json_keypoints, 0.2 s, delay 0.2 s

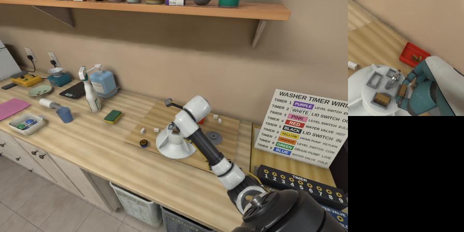R 469 -396 1030, 16 14 -98, 67 -74 0, 12, tips 15 26 124, 16 63 125, 7 44 72, -10 40 64, -21 39 58. Base. Head -35 40. Camera 63 -54 1537, 62 -44 -65, -57 -82 0
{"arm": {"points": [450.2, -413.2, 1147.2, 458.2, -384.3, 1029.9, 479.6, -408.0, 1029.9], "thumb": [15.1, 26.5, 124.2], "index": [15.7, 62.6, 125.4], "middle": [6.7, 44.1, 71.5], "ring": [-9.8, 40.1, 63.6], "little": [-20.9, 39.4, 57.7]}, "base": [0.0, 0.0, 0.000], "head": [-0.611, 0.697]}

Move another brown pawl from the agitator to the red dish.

{"arm": {"points": [486.2, -450.3, 1161.8, 498.4, -425.9, 1044.5, 511.8, -440.8, 1044.5], "thumb": [15.8, 37.7, 121.5], "index": [17.1, 51.7, 122.4], "middle": [6.8, 44.1, 67.3], "ring": [-9.7, 40.0, 59.2], "little": [-20.8, 39.4, 54.9]}, "base": [-0.2, 0.0, 0.000]}
